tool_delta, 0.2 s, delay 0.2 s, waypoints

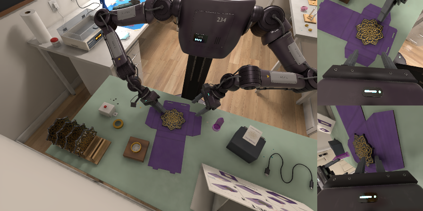R 11 726 470, 66 67 -35, -55 74 38, 28. L 187 663 446, -54 84 -5, -10 0 100, 70. Base. Camera 757, -1 82 57, 100 1 0

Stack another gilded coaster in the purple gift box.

R498504495500509500500 L500500500500500500500 B500500500
